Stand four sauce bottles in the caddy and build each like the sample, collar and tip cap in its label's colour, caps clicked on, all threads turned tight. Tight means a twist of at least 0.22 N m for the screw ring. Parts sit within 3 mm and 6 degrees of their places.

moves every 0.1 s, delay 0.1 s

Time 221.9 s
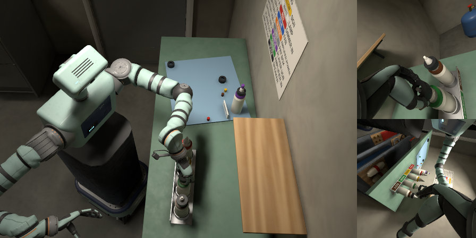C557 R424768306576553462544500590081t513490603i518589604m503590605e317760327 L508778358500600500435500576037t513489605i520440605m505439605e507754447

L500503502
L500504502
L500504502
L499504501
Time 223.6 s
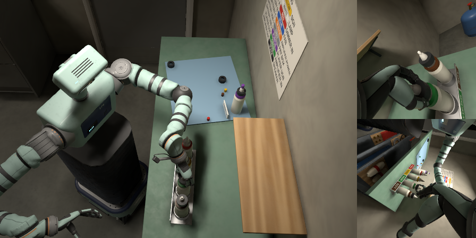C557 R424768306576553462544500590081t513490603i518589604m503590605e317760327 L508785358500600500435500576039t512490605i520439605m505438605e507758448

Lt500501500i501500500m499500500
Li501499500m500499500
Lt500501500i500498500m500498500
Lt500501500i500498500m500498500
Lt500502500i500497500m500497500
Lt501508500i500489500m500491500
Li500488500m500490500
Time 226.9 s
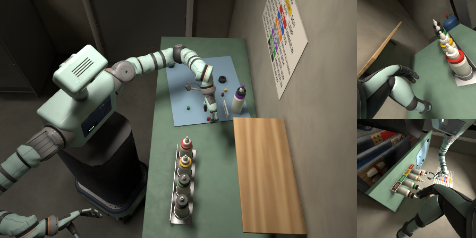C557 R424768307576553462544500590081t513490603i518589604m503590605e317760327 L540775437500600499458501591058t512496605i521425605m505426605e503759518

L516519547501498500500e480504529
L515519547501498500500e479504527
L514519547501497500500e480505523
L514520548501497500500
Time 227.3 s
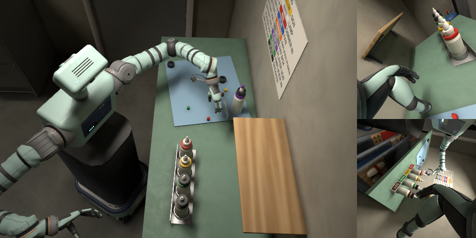C557 R424768307576553462544500590081t513490603i518589604m503590605e317760327 L547783455500600499455501589058t512496605i521425605m505426605e494761531

L514520547501496500500
L514520547501495500500
L513520547501495500500
L513520547501494500500
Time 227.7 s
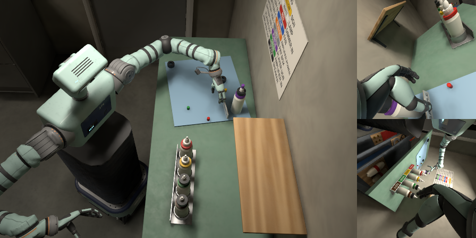C557 R424768307576553462544500590081t513490603i518589604m503590605e317760327 L554792476501600499450501586058t512496605i521425605m505426605e485765538

L513520547501493501500e488515507
L512520548500493501500
L512519547501492500500
L512518547501491500500
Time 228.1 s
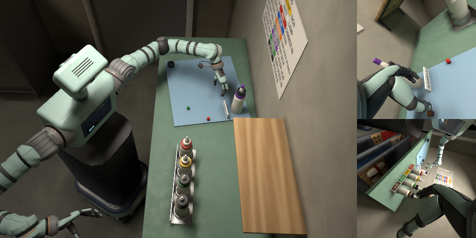C557 R425768307576553462544500590081t513490603i518589604m503590605e317760327 L560801497500600499441501581058t512496605i521425605m505426605e480771541

L512518548501491500500
L512518549501490500500
L512517547501489500500
L511515544501490500500
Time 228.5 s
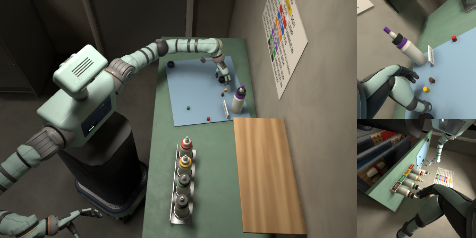C557 R424768307576553462544500590081t513490603i518589604m503590605e317760327 L566809519500600499430501571058t512496605i521425605m505426605e479774541

L508513536501491500500
L505510524501493500500
L502506513
L500502504500498500500
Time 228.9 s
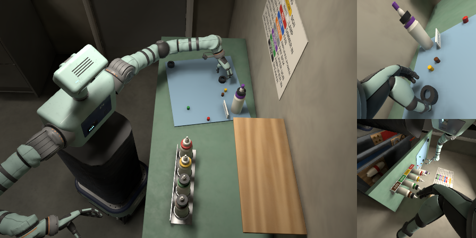C557 R425768307576553462544500590081t513490603i518589604m503590605e317760327 L569814530500600500423500564058t512496605i521425605m505426605e481775540

hold
L499498500
hold
L500502499
L501508498
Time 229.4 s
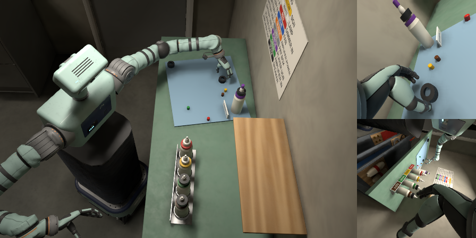C557 R425768307576553462544500590081t513490603i518589604m503590605e317760327 L569814530500600500423500563058t512496605i521425605m505426605e481775540

L501513499501500499500
L500516499
L499515499
L499511500
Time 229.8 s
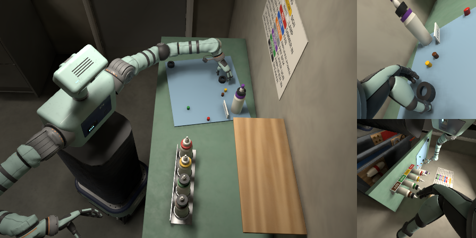C557 R425768307576553462544500590081t513490603i518589604m503590605e317760327 L569822530501600500423500563058t512496605i521425605m505426605e481779538

L499507500
hold
hold
hold
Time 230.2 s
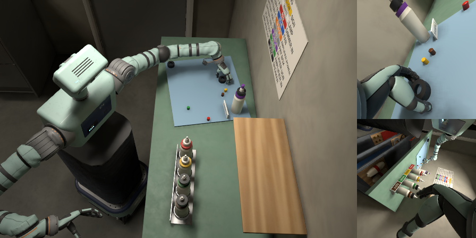C557 R425768307576553462544500590081t513490603i518589604m503590605e317760327 L569824530501600500423500563058t512496605i521425605m505426605e481780538

hold
hold
L498498499
hold
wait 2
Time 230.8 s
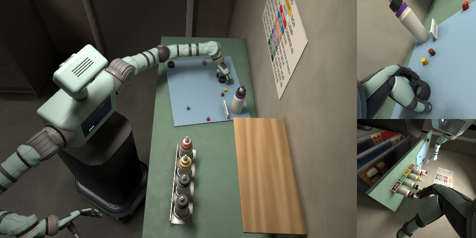C557 R425768307576553462544500590081t513490603i518589604m503590605e317760327 L569824529501600500423500563058t512496605i520425605m505426606e480780538

Lt500496500i499505500m500505500
hold
Lt500496500m500505500
Lt500496500i500504500m500505500
Lt500496500i500505500m500505500
Lt500496500m500505500
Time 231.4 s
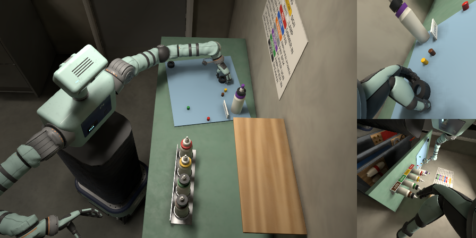C557 R425768307576553462544500590081t513490603i518589604m503590605e317760327 L569824529501600500423500563045t513490605i520432605m505433606e480780538

Lt500496500i500505500m500506500
Lt500496500i500505500m500506500
Lt500501500i500505500m500500499
Li500503500
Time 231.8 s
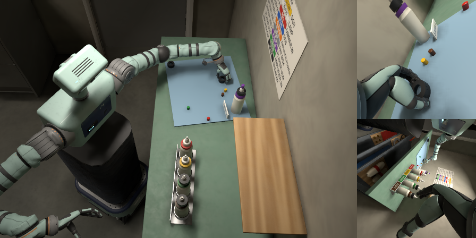C557 R425768307576553462544500590081t513490603i518589604m503590605e317760327 L569824529501600500423500563040t513489605i520437606m505437606e480780538

Lt500492499i500503499m500505498
Lt501483497i500506498m500509498
Lt501482497
Lt501485498i499506499
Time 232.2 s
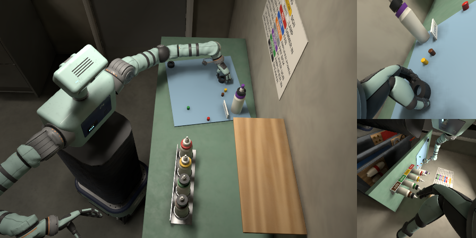C557 R425768307576553462544500590081t513490603i518589604m503590605e317760327 L569824529501600500423500563038t513488604i520438605m505438605e480780538

hold
L499498500
L498493497500501500500
L497485493500503501500
L494478483500506501500
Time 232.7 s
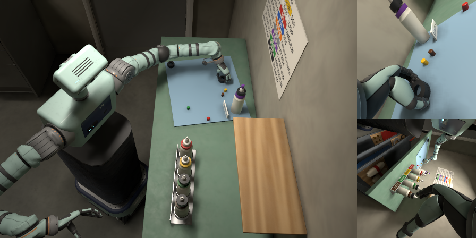C557 R425768307576553462544500590081t513490603i518589604m503590605e317760327 L569822528500600501423500564038t513488604i520438605m505438605e480779539

L490473469499508500500
L487471460499510500500t501485498m500509498
L486471456499510500500t501482497i499508499
L486471456499509500500t501480496m500510497
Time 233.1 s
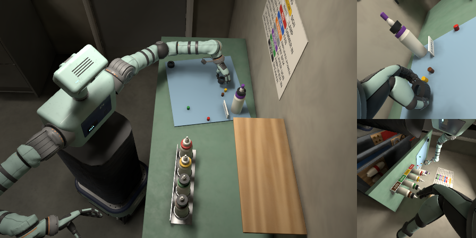C557 R424768307576553462545500590081t513490603i518589604m503590605e317760327 L564809512500600500433500575037t513488604i520438605m505438605e479775541

L485472456499509501500t501479496i499509498m500511496
L485472455500508501500
L484471455499507500500m500511497
L483472455499507500500
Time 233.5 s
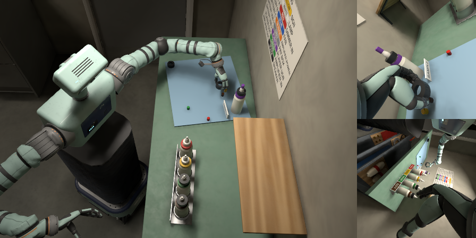C557 R425768307576553462545500590081t513490603i518589604m503590605e317760327 L558799494500600501442499581037t513488604i520438605m505438605e481768541

L484472455499506501500
L484473455499505501500
L483473455499504500500e515486489
L482474455499503500500
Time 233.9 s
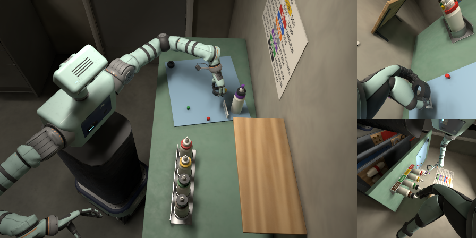C557 R424768307576553462545500590081t513490603i518589604m503590605e317760327 L551788475500600501449499586037t513488604i520438605m506438605e486760538

L482475455499503500500
L482475454
L481476454498501500500
L481477454
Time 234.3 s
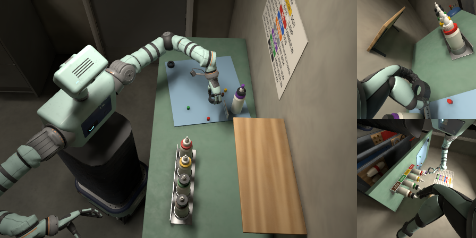C557 R424768307576553462545500590081t513490603i518589604m503590605e317760327 L543778454500600501451499587037t513488604i520438605m506438605e494753531

L481478453499500500500
L480480452499499500500
L479482452499498500500
L479483453499497500500e522500460
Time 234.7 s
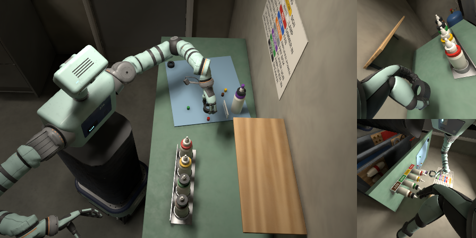C557 R425768307576553462545500590081t513490603i518589604m503590605e317760327 L534769431499600501450499587037t513488604i520438605m506438605e504752516

L478485453499497500500e520499457
L477488452499496500500e518495454
L477491452499495499500
L477493453499494499500
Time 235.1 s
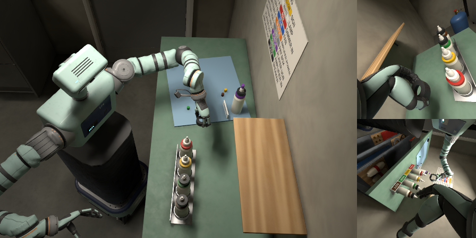C557 R424768307576553462545500590081t513490603i518589604m503590605e317760327 L525764412499600501445499584037t513488604i520438605m506438605e512750496

L476496453499494500500
L476502454499493500500
L476508455499492500500
L480516464499492500500e499507461
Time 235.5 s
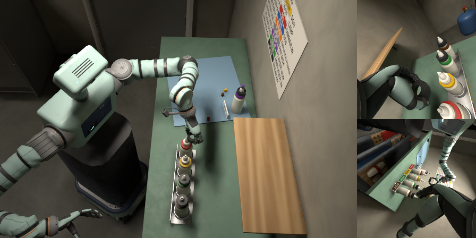C557 R424768306576553462545500590081t513490603i518589604m503590605e317760327 L515764391500600501437499577037t513488604i520438605m506438605e514745475

L487524478499493500500
L494526490499494500500
L498522498499495500500
L500514501499497500500t502486498i500505499m499509497
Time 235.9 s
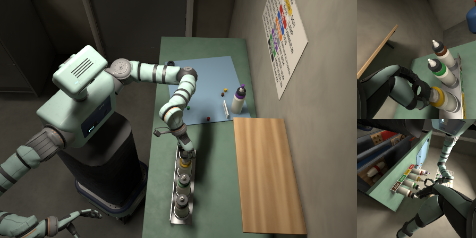C557 R424768306576553462545500590081t513490603i518589604m503590605e317760327 L509775381499600501429499570037t513488604i520438605m506438605e513751467

L500505502
hold
L499499501
hold
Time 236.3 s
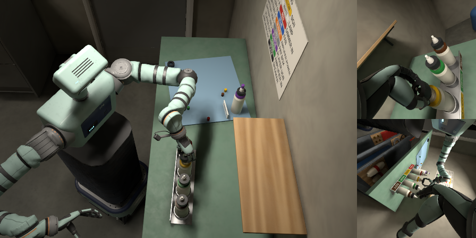C557 R424768306576553462544500590081t513490603i518589604m503590605e317760328 L510778381500600500428500569037t514488604i520438605m505438605e513752468

hold
L502499501
L503500501
L501502501
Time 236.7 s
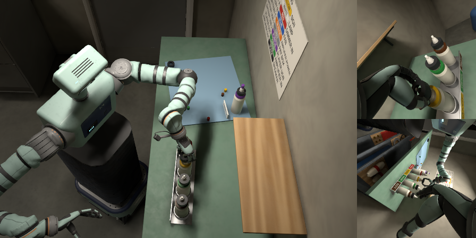C557 R424768306576553462544500590081t513490603i518589604m503590605e317760327 L510778381500600500428500569037t514488604i520438605m505438605e513752468

L499504502t499485498m500508498
L499504502
L500504501
L500504501
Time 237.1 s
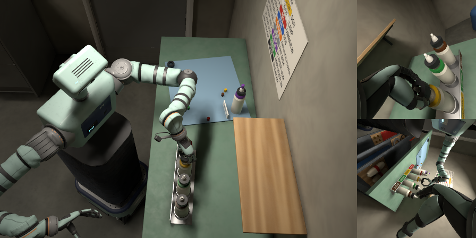C557 R424768306576553462544500590081t513490603i518589604m503590605e317760327 L510780381499600500428500569037t513488604i520438605m505438605e513754468

L500504502
L499504502
L499504502
L499504501
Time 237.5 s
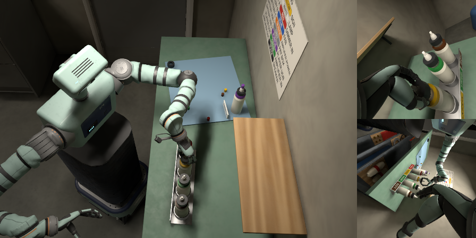C557 R424768306576553462544500590081t513490603i518589604m503590605e317760327 L510783381500600500428500569037t513488604i520438605m505438605e513755468

L500503501
L500502501
L500501502
L499501502
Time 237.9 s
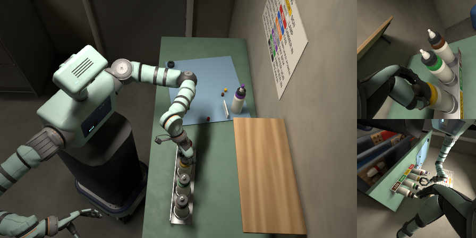C557 R424768306576553462544500590081t513490603i518589604m503590605e317760327 L510784381500600500428500569037t513488604i520438605m505438605e513756468

Lt500483497i499506499m500510497
Lt501481497i499507499
Lt501479496i499508499m500511496
hold
L500499501
hold
L500499502
